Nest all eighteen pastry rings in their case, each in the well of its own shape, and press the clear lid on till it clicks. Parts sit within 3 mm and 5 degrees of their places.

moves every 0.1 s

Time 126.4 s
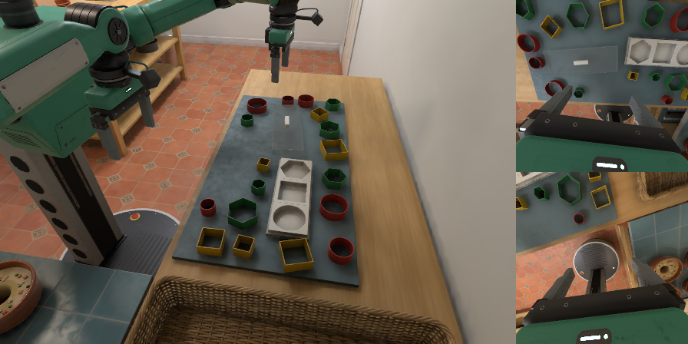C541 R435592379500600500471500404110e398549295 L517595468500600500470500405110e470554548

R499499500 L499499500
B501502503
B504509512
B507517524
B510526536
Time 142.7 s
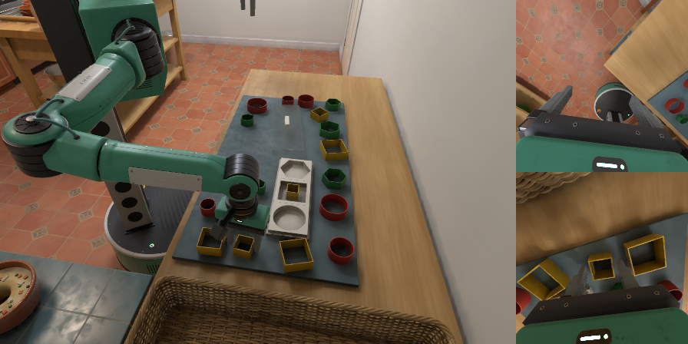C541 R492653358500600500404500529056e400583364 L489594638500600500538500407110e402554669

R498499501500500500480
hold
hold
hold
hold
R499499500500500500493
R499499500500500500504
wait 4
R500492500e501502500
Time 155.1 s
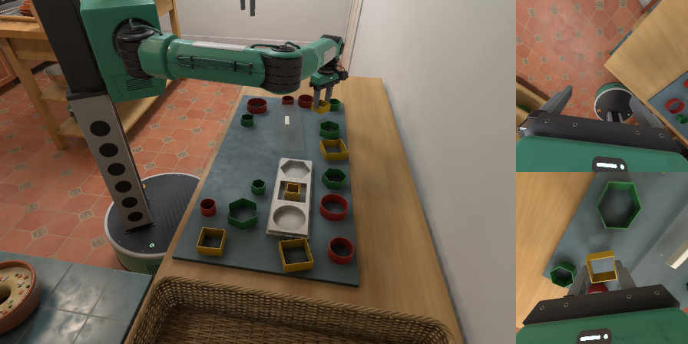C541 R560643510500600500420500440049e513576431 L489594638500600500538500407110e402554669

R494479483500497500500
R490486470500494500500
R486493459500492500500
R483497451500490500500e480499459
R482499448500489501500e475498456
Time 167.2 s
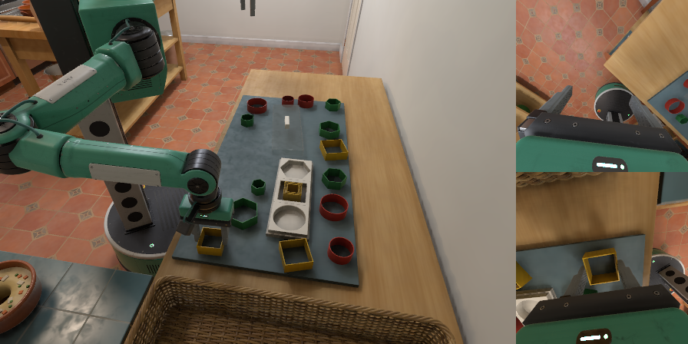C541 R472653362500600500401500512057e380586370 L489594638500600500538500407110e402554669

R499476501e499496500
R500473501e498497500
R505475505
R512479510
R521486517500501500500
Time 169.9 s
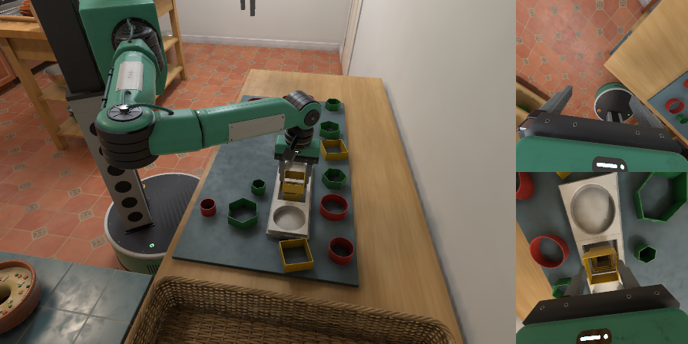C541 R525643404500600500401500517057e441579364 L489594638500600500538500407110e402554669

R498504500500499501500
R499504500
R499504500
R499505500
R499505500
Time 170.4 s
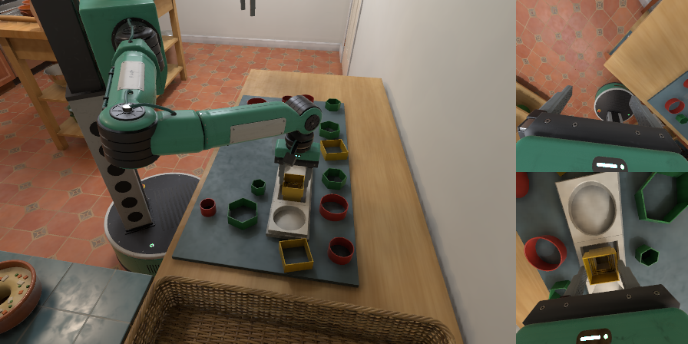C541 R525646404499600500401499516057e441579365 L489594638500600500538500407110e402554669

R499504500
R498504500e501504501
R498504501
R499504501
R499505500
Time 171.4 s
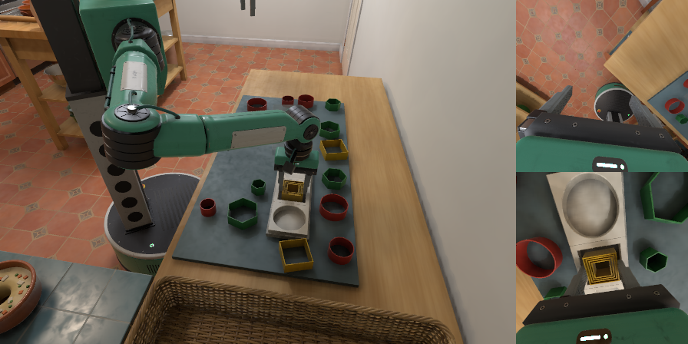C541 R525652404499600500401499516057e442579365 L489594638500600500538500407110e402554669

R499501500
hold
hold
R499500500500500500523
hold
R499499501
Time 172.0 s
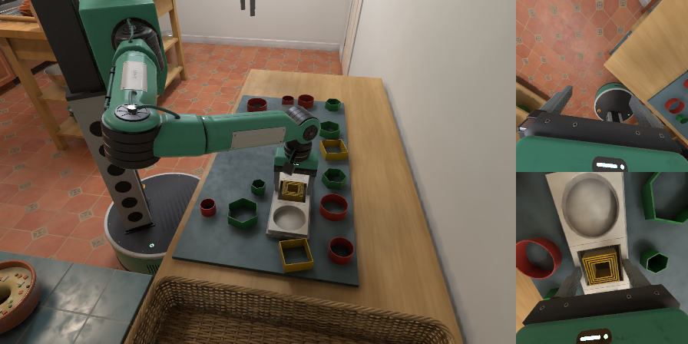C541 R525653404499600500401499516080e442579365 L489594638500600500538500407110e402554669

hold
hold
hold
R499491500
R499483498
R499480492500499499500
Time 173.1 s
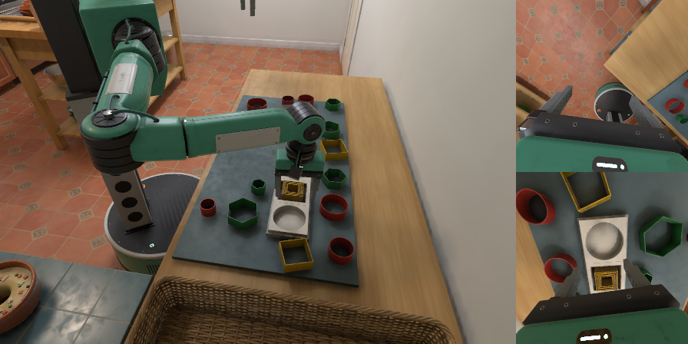C541 R524641385500600501400500504080e434581363 L489594638500600500538500407110e402554669

R495499445500490500500
R495499446500490499500e492502499
R496502451499491499500e496504500
R496504458499492500500
R497505471499494500500
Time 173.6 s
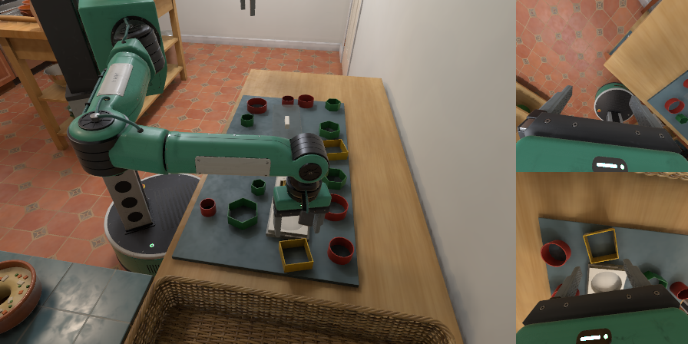C541 R522642357500600501401500486080e429581363 L489594638500600500538500407110e402553669

R498506483
R499503492499499499500
hold
R498498500500500500500
R499498501
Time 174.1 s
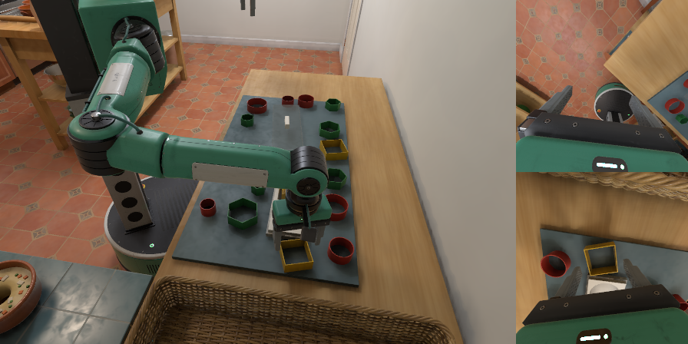C541 R522644352500600500401500483080e429581363 L489594638500600500538500407110e402553670

hold
hold
hold
R499505501500501500500
R499511501499502500500
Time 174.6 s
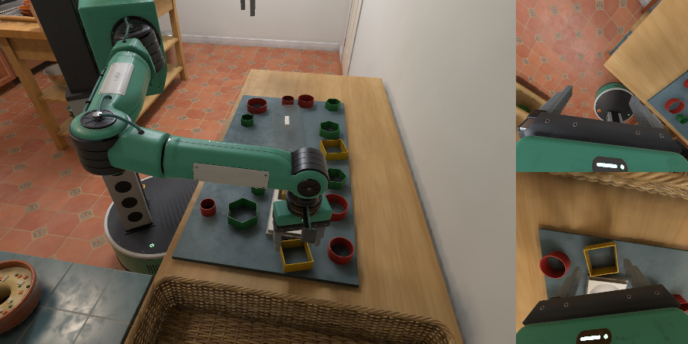C541 R522646353500600500401500484080e430581363 L489594638500600500538500407110e402553669

R500515501
R500516501
R498513500
R498508500
R499504501
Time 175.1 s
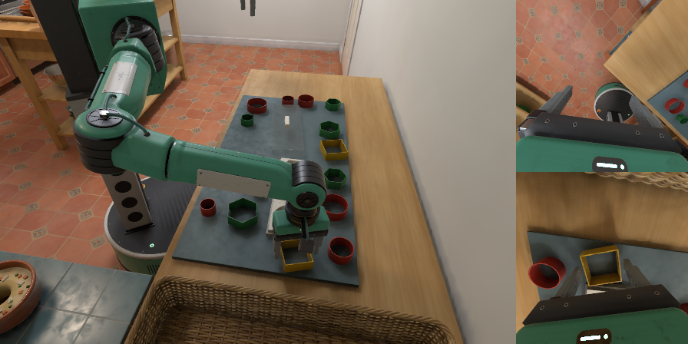C541 R522653352500600500401500485080e431580363 L489594638500600500538500407110e402553669

hold
hold
hold
R499498500500500500480
hold
hold
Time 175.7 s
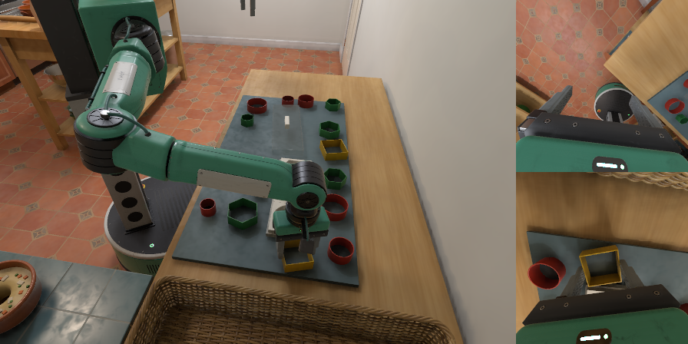C541 R523653353500600500401500485065e432580363 L489594638500600500538500407110e402553670

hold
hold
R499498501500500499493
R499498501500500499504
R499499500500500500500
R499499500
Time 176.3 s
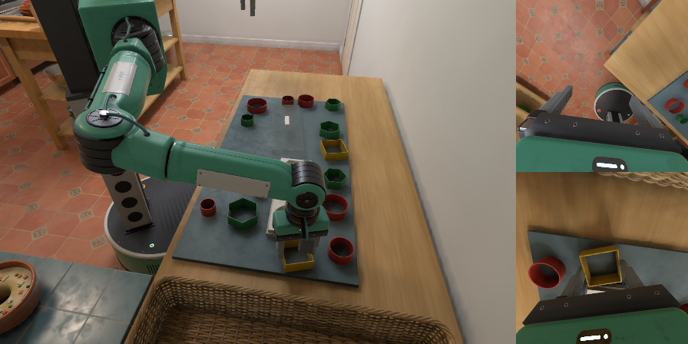C541 R523654353500600500401500485065e431580363 L489594638500600500538500407110e402553669

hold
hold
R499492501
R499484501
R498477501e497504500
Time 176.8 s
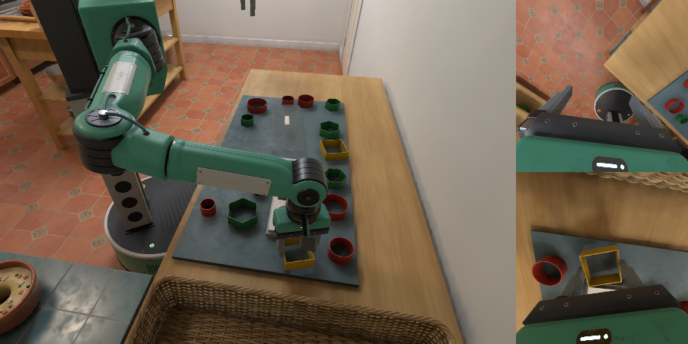C541 R523651353500600500401500485065e431580363 L489594638500600500538500407110e402553669

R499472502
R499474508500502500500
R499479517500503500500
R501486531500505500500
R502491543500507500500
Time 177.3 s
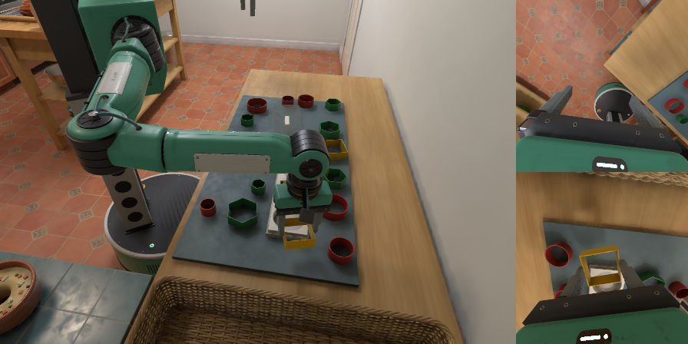C541 R523639360500600500401500490065e429580363 L489594638500600500538500407110e402553670

R502495551500509500500e508501501
R501498554501510500500e508502501
R501499554501510500500e513501502
R502500554501509500500
R502504550501508500500
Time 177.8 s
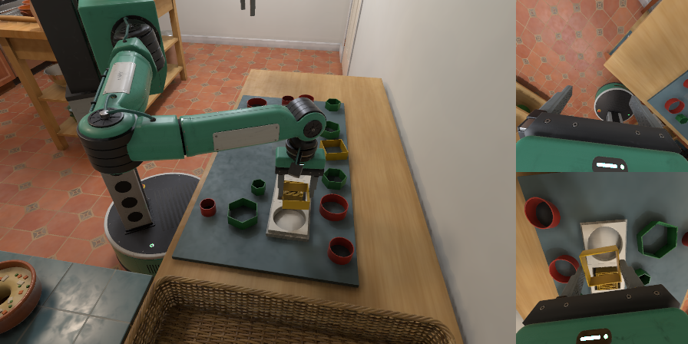C541 R524638389500600500400500508065e435580363 L489594638500600500538500407110e402553670

R501508542501507500500
R500508530500505499500
R500506519500503499500
R499503510501502500500
R499501504
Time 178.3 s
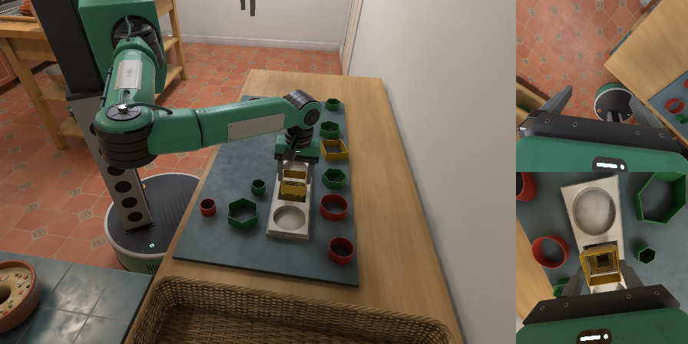C541 R525642403500600500401500516065e440579364 L489594638500600500538500407110e402553670

hold
hold
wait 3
R499500501
R498502501
R498504501
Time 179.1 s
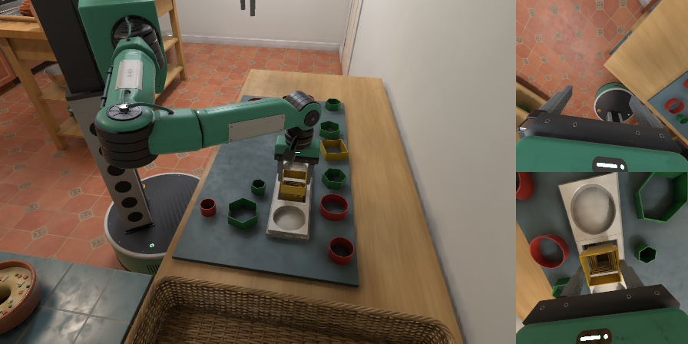C541 R525643404500600500401500516065e440578364 L489594638500600500538500407110e402553670

R499505501
R499504501
R499504500
R499504500
R499504500
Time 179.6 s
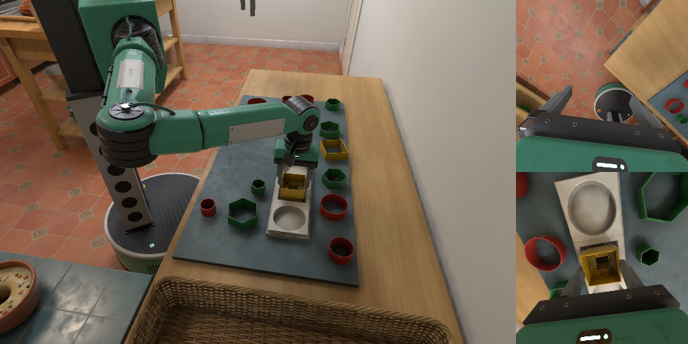C541 R525646404500600501401500516065e441578364 L489594638500600500538500407110e402553670

R499505501499500500500
R499505501
R499504500
R499504500
R499504500
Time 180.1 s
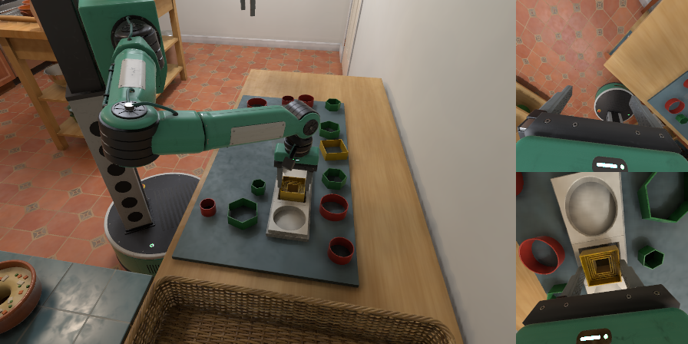C541 R525650404500600500401500516065e442578365 L489594638500600500538500407110e402553670

R499504500
R499504500e500503500
R498504500
R498504500
R499502501
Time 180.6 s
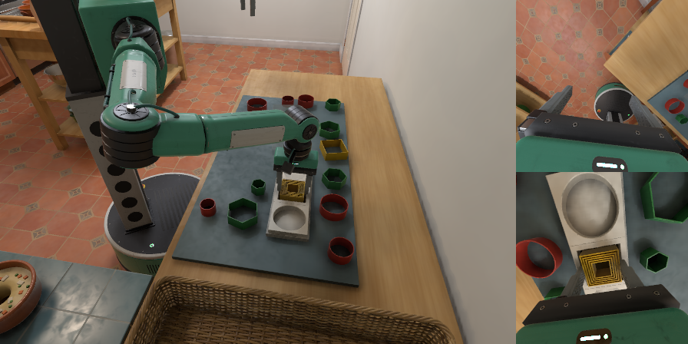C541 R525652404500600500401500516065e442579365 L489594638500600500538500407110e402553670

R499499500
R499499501
hold
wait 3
R499499501500500500523
hold
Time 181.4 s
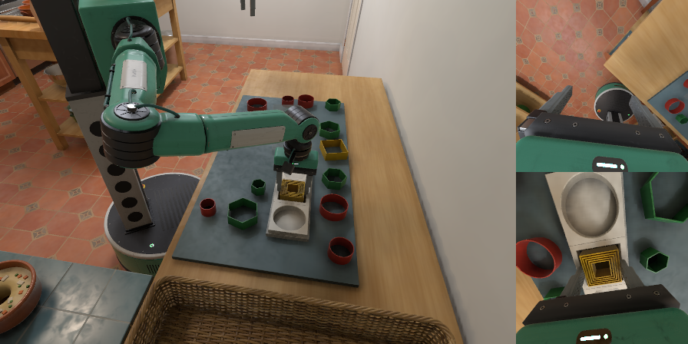C541 R525653404500600500401500516075e442579365 L489594638500600500538500407110e402553669

hold
hold
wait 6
R499491499
R500483500500500499500
R505480506500499499500
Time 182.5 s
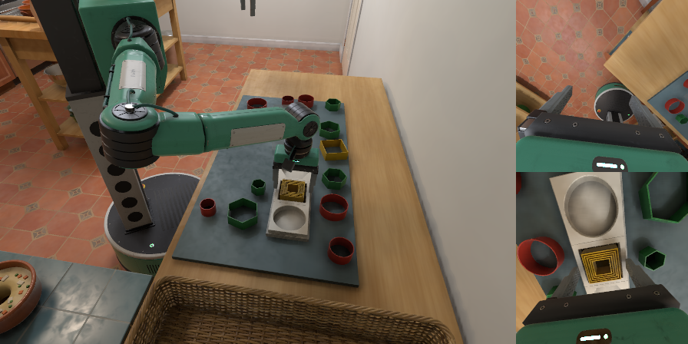C541 R525649404500600500401500516088e441579365 L489594638500600500538500407110e402553670

R510480514500497500500
R519482525500496500500
R526484535500494500500
R530490541500493500500
R532495544500493500500
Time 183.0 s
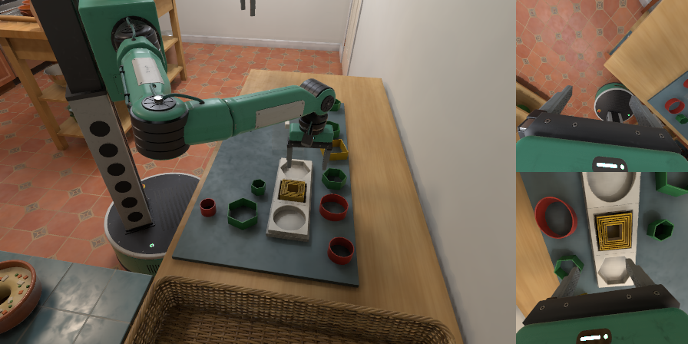C541 R537641418500600500400500507088e457577370 L489594638500600500538500407110e402553669

R533498545500493500500
R533499544500493499500
R533499544500493499500e546493531 Le502500499
R532499544500493499500
R530500540500493499500
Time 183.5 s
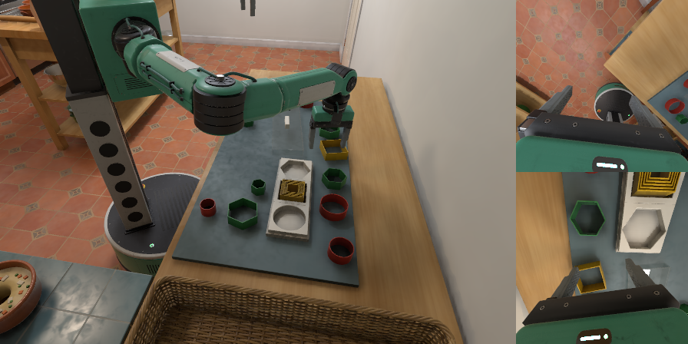C541 R555641443500600500400500494088e482574385 L489594638500600500538500407110e402553669

R524505534500494500500
R517506524501496499500
R510505514501498499500
R504502506
hold
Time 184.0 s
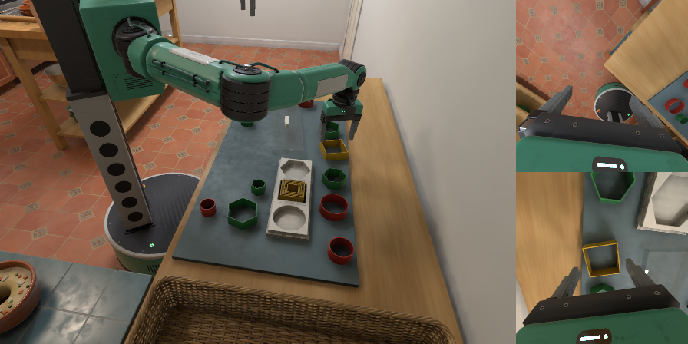C541 R564644454500600500401500488088e493574395 L489594638500600500538500407110e402553669

hold
hold
hold
R498505500
R498512501499501500500
R498516501
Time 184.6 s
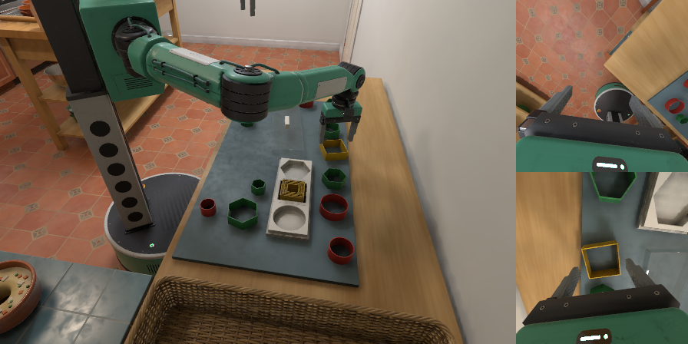C541 R564646454500600500401500488088e493575395 L489594638500600500538500407110e402553669

R499517500500501500500
R499514500
R499509500
R499504500
hold
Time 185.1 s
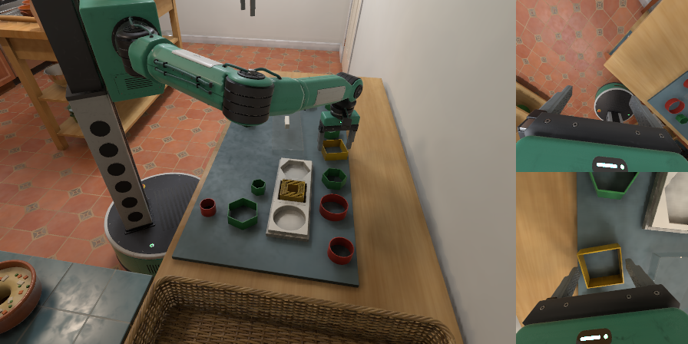C541 R564653454500600500401500489088e494577396 L489594638500600500538500407110e402553669

hold
hold
R499498500500500500480
hold
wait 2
R499499500500500500493
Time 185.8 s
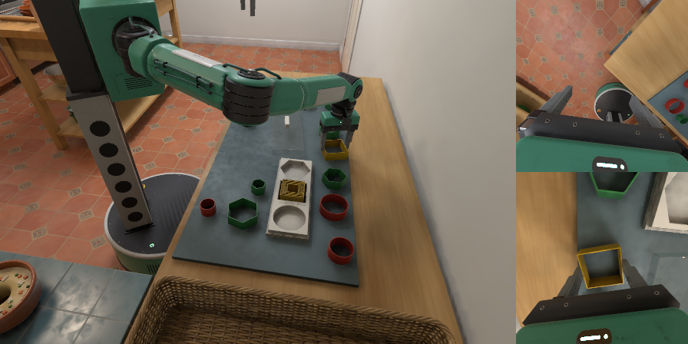C541 R564653454500600500401500489073e494577396 L489594638500600500538500407110e402553669

R498499500500500500504
hold
R499499500
hold
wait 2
R500492501
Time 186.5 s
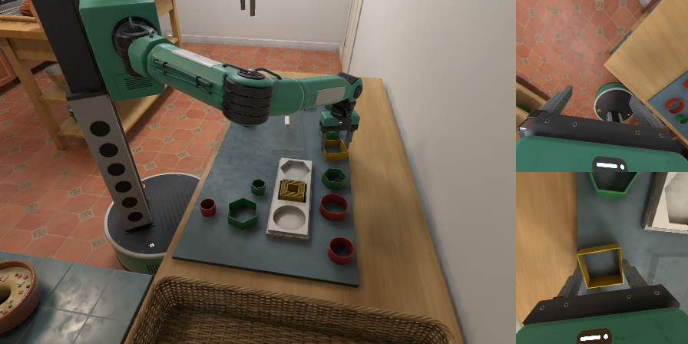C541 R563653454500600500401500489073e494577396 L489594638500600500538500407110e402553669

R500484501
R499476500e499491500
R498472499
R494473493500501500500
R488479486500502500500
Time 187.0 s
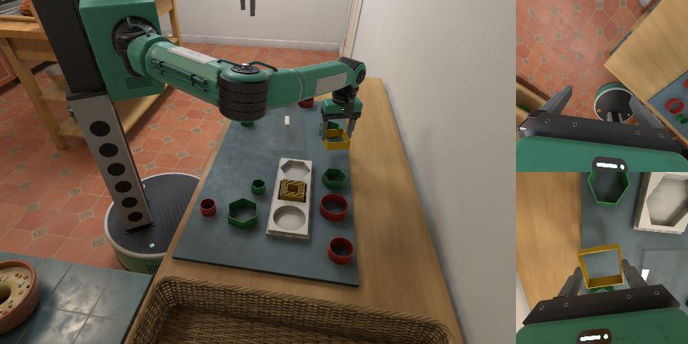C541 R562641452500600500400500490073e492573394 L489595638500600500538500407110e402553670

R480486476500504500500
R473493466500506500500
R468497459500506500500
R466498457500506501500
R465499456500507501500
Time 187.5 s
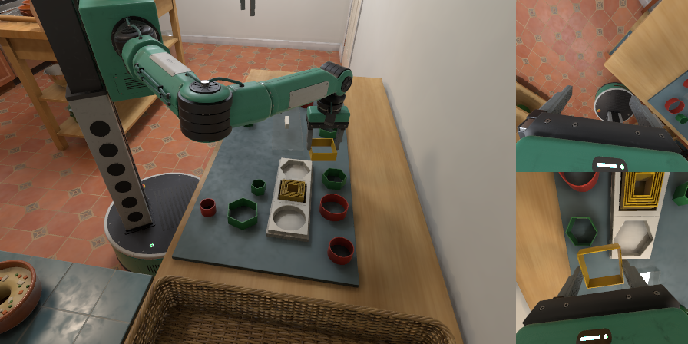C541 R547638432500600500400500501073e474575379 L489594638500600500538500407110e402553670

R465499457500507500500
R465499456499507500500
R466500457499507501500
R469504461500506501500
R473508467500505500500e465507489
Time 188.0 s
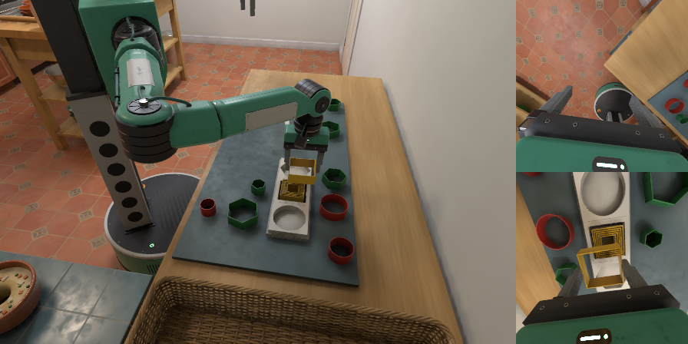C541 R529640409500600500401500513073e449577367 L489594638500600500538500407110e402553669

R481508477500504500500e476506494
R488506486e487504497
R494503493500501500500
R496502497
hold
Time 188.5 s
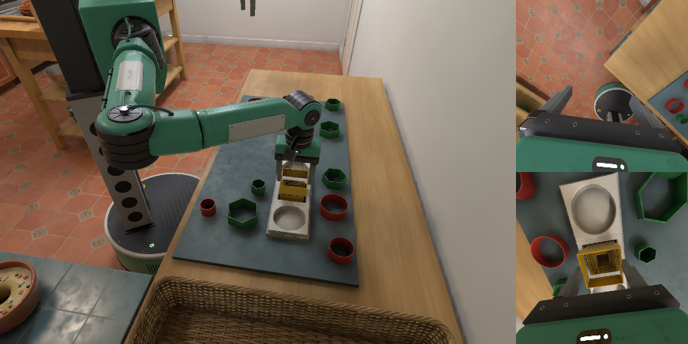C541 R525643404500600500401500516073e441579364 L489594638500600500538500407110e402553669

hold
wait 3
R499500500
R498502500
R498504500500500499500
R498504500
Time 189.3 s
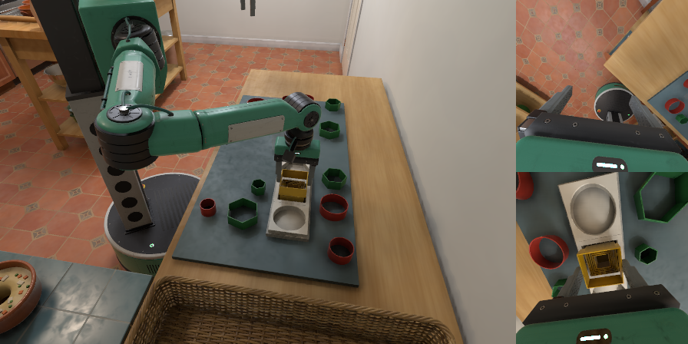C541 R525644404501600500401501516073e440579364 L489594638500600500538500407110e402553669

R498504500
R499505500
R499505500
R499504500
R499504501
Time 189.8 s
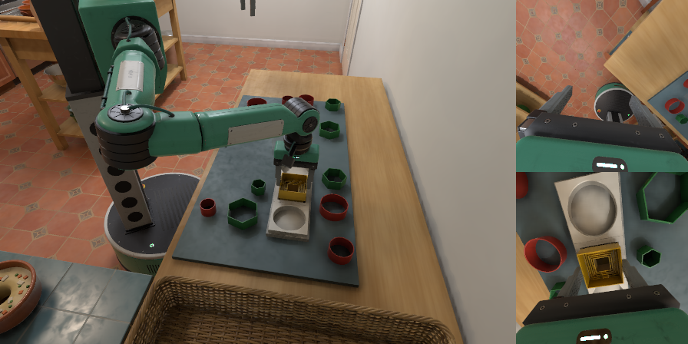C541 R525647403501600500401501516073e440579364 L489594638500600500538500407110e402553669

R499504501
R499504500
R499504500
R499505500
R499505500
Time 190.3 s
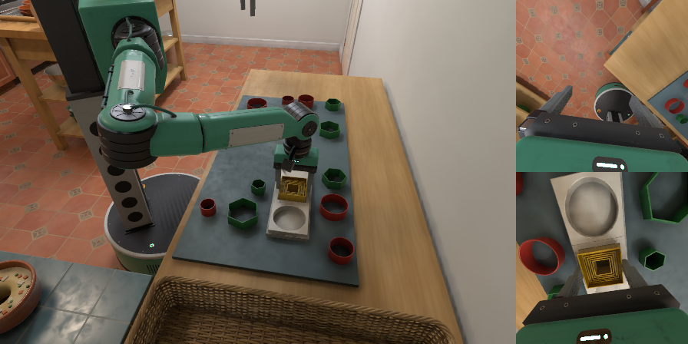C541 R525650403501600500401501516073e441579364 L489594638500600500538500407110e402553669

R499504501
R498504501
R498503500
hold
hold
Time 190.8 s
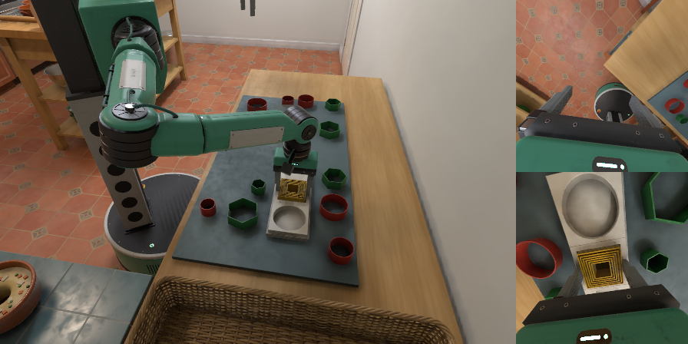C541 R525652404501600500401501516073e441579365 L489594638500600500538500407110e402553669

R499500500500500500510
hold
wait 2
R499498501
hold
hold
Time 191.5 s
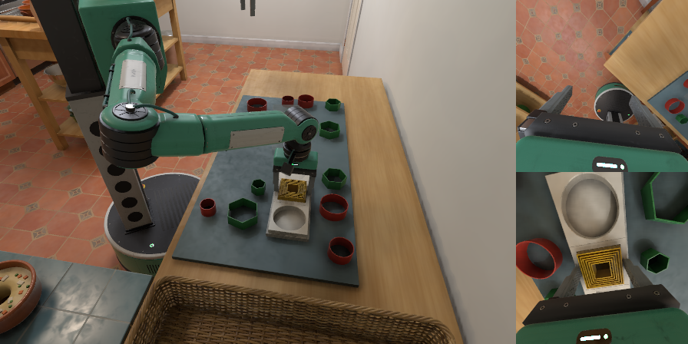C541 R525653404500600500401500517083e442578365 L489594638500600500538500407110e402553669

R500491500
R499483500500499499500
R493479499500497499500
R487480498500495500500
R478482495500491501500e481506497
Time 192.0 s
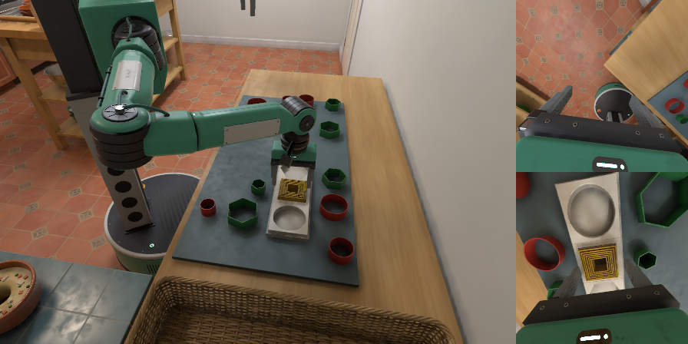C541 R522645403501600500401501512083e437579364 L489594638500600500538500407110e402553669

R471484493500487501500e473506496
R465490492500484500500e465506496
R463496492500483500500e463503497
R462499492500483500500e462504499
R462500492500483501500e462502500
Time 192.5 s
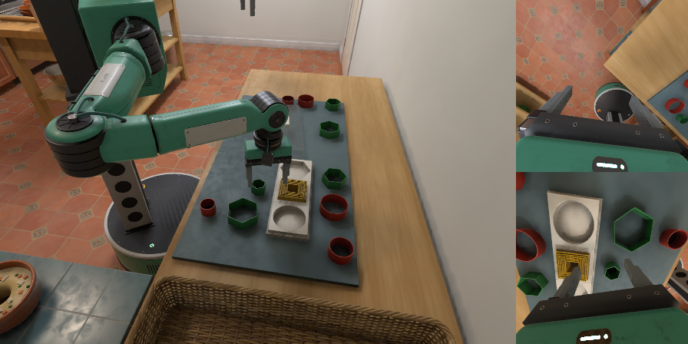C541 R504641399501600500401501483083e418582362 L489594638500600500538500407110e402553669

R462499492500483501500e462501502
R462499492500483501500e462501504
R462499492500483500500e460499506
R462499491500482500500e460498508
R462499491500483501500e462500510
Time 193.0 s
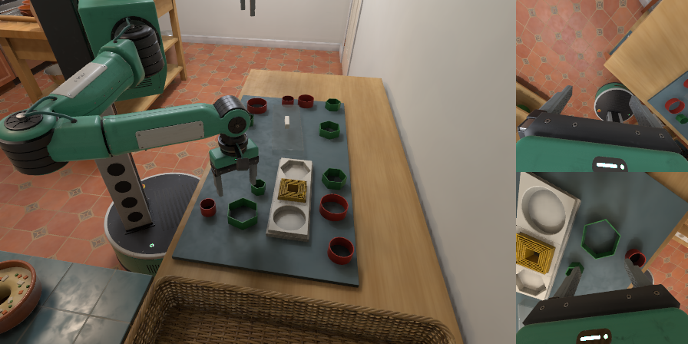C541 R484641394501600500413501451083e395582365 L489594638500600500538500407110e402553669

R463500492500483501500e460498511
R466503492499485500500e465498513
R471506493499487500500 Le501501500
R479507496500491500500
R487505497500495501500
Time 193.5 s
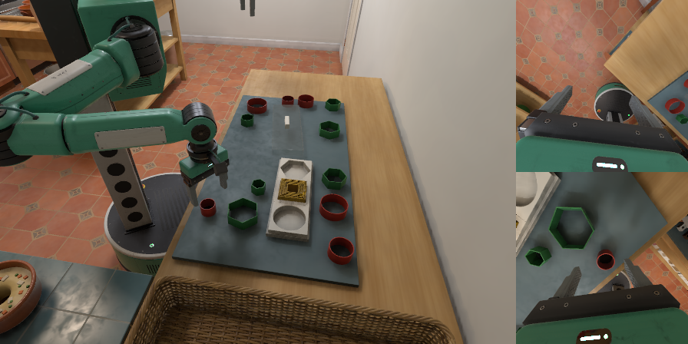C541 R468643390501600500428501431083e376582371 L489595638500600500538500407110e402553669

R494501499500497501500
hold
R499500500
hold
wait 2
R499502500500500500473
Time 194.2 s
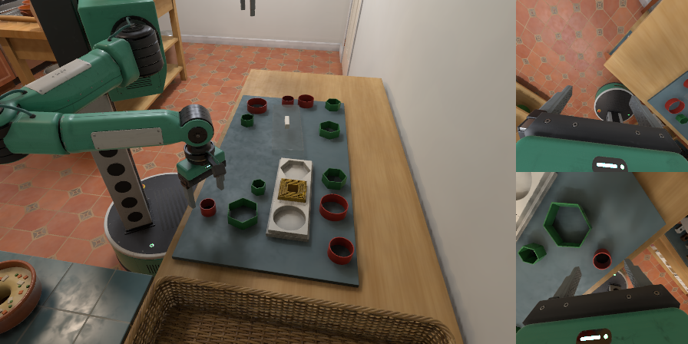C541 R467644390500600500430500429083e375582372 L489594638500600500538500407110e402553669

R498506500
R498508500
R499508500
R499508500
R499509500
